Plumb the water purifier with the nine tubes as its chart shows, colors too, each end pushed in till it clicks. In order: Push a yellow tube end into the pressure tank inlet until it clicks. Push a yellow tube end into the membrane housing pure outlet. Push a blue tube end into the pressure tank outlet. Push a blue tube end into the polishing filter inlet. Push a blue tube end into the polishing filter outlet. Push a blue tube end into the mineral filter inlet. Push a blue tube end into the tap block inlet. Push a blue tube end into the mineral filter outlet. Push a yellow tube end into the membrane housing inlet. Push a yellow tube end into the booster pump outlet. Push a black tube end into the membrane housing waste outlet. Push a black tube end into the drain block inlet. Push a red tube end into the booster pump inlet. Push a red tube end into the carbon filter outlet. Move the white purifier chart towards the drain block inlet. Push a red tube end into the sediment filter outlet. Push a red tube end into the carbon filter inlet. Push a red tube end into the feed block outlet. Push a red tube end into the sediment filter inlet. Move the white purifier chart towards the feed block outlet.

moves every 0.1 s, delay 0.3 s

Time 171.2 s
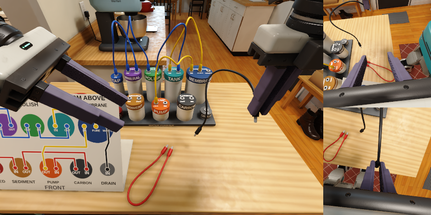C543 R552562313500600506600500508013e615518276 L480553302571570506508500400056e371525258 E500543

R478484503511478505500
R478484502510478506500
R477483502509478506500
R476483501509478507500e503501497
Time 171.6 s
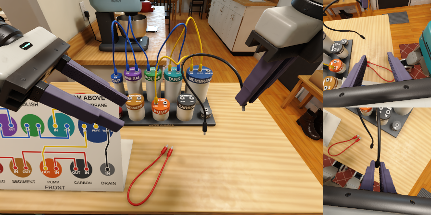C543 R542554315491597521591499541013e614516277 L480553302571570506508500400056e371525258 E500543

R476483500509479508500
R477482500508479509500
R479484500507480509500
R484488500505485507500e500511504 L500500500
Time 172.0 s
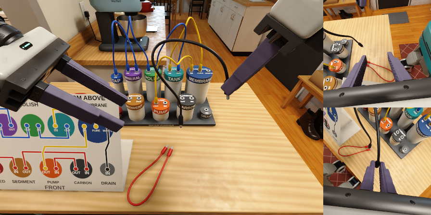C543 R532547315473592529572499569013e615517276 L480553302571570506508500400056e371525258 E500543

R489492500503490505500e499508504
R494496500501494503500
hold
hold
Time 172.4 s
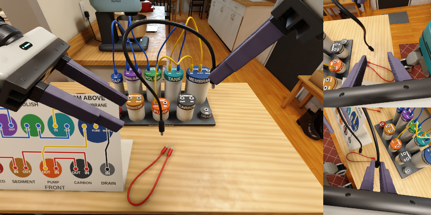C543 R524541315456585527552499586013e616520277 L480553302571570506508500400056e371525258 E500543

hold
hold
hold
hold
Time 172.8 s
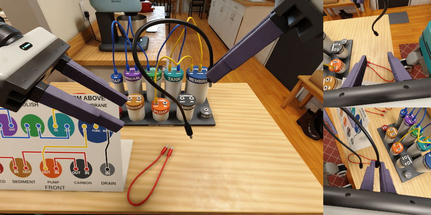C543 R523540315453584526549500587013e616522277 L480553302571570506508500400056e371525258 E500543

hold
hold
hold
hold
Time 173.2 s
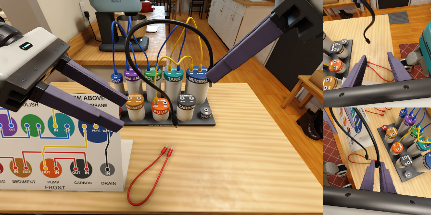C543 R523540315453584526549500587013e616522277 L480553302571570506508500400056e371525258 E500543

hold
hold
hold
hold
